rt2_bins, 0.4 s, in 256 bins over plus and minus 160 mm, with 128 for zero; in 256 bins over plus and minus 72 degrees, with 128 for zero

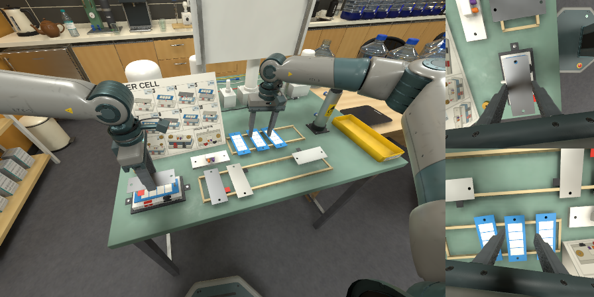R 651 -233 878, -1 1 -100, 7 100 1, 66. L 466 168 897, 0 0 -100, -99 -14 0, 55. Base. Camera 136 -11 1335, 70 -9 -71, -13 -99 0

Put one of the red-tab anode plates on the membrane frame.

0 147 86 117 128 128 147 124 128 128 128 128 128 128 168 128 128 128
